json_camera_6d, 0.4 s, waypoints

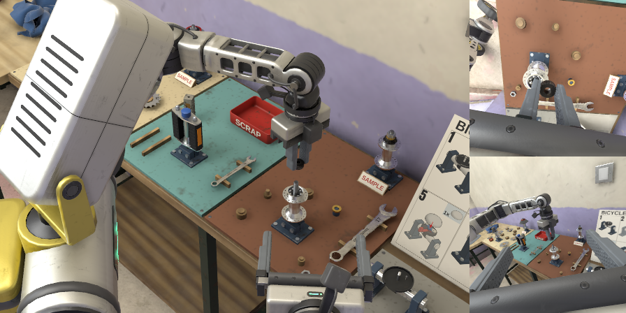R 103 115 841, 9 -60 80, 100 3 -9, 110. L 127 7 1291, 1 74 67, 79 -41 45, 22. Base. Camera 1035, -1 -75 -66
{"right": {"position": [0.103, 0.115, 0.841], "rotation": [-0.030, -0.802, -0.596, 0.995, 0.030, -0.091], "gripper": 0.110}, "left": {"position": [0.127, 0.007, 1.291], "rotation": [-0.608, -0.525, 0.596, 0.794, -0.414, 0.446], "gripper": 0.022}, "base": [0.000, 0.000, 0.000]}

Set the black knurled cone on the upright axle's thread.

{"right": {"position": [0.104, 0.115, 0.841], "rotation": [-0.030, -0.803, -0.596, 0.995, 0.030, -0.091], "gripper": 0.110}, "left": {"position": [0.123, 0.030, 1.274], "rotation": [-0.677, -0.485, 0.554, 0.736, -0.453, 0.502], "gripper": 0.017}, "base": [0.000, 0.000, 0.000]}
